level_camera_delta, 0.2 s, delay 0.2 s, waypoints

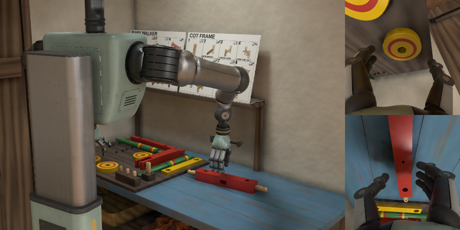R 216 647 1788, 0 100 1, -55 1 -84, 60, tips 0 -40 145, 23 38 146, 0 38 146, -23 38 146. L -401 653 2017, -12 91 39, -96 -1 -28, 116, tips 0 68 145, 23 -66 147, 0 -66 146, -23 -102 129. Base. Camera 731, 0 23 97, 100 0 0

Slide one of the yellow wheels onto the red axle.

R503517495t500500500i500500500m500500500r500500500 L500517503500500500500t500501500i500500500m500501500r500500500 B500500500
